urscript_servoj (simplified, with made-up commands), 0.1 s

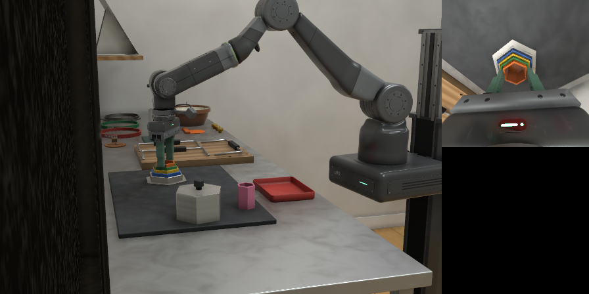R joints 10 60 54 0 66 32, 696 -178 73, 0 0 -100, 66 75 0, 49. Torso joints 472. Camera 1124 1252 429, -38 -90 -21, -92 39 0
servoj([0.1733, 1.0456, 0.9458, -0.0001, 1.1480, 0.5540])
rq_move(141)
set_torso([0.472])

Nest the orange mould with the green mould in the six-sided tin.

servoj([0.1730, 1.0483, 0.9467, 0.0000, 1.1446, 0.5544])
rq_move(118)
